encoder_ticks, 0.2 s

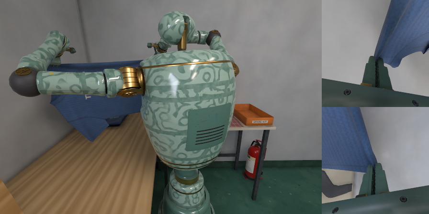R joints 134 24 -100 109 -139 87 -30, 533 -37 1351, 86 11 -49, 49 6 87, 3. L joints 67 95 -30 111 -147 90 -84, 449 588 1350, 76 46 -46, -50 -5 -87, 4. Torso joints 390. Base. Camera -562 329 1357, 89 -33 -31, -36 -93 -4
3578,2320,914,3284,465,3037,1702,3,2811,3132,1708,3307,372,3069,1097,4,390,0,0,2048

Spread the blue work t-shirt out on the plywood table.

3577,2321,913,3284,464,3037,1702,0,2811,3129,1709,3307,368,3072,1097,5,390,5,-5,2066
